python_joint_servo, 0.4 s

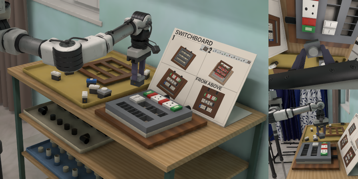R joints 85 89 -81 93 90 -98 -95, 667 -336 136, 1 1 -100, -97 -23 -1, 43. Torso joints 649. Base. Camera -545 -1455 818, 66 62 -41, 70 -71 5
arm.servo_j([1.478, 1.547, -1.421, 1.627, 1.564, -1.715, -1.657])
arm.gripper.move(0.043)
torso.move(0.649)
base.move(0.000, 0.000, 0.000)

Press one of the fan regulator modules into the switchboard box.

arm.servo_j([1.597, 1.557, -1.433, 1.536, 1.564, -1.708, -1.600])
arm.gripper.move(0.033)
torso.move(0.646)
